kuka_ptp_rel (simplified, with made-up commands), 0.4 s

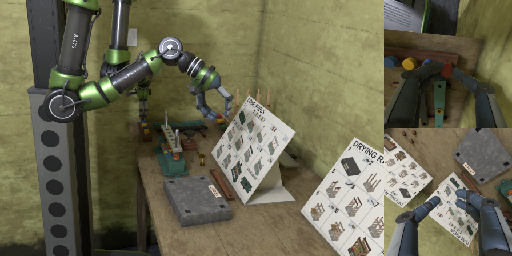R joints -15 -22 143 -30 -66 -137, 433 -190 334, 42 4 -91, -82 43 -37, 29, tips 0 -24 146, 12 23 146, -12 23 146. L joints 79 -23 108 -22 -49 -146, 103 512 73, 0 0 -100, -26 97 0, 14, tips 0 15 145, 12 -16 146, -12 -16 146. Torso joints 785. Base. Camera 345 -1281 700, 1 93 -36, 100 1 5

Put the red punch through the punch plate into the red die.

R: PTP_REL {A1 -0.09, A2 0.06, A3 -0.02, A4 -0.08, A5 -0.08, A6 0.04}
R: GRIP(29.7)
L: PTP_REL {A1 -9.52, A2 3.05, A3 9.69, A4 2.55, A5 -17.44, A6 -5.41}
L: GRIP(0.1)
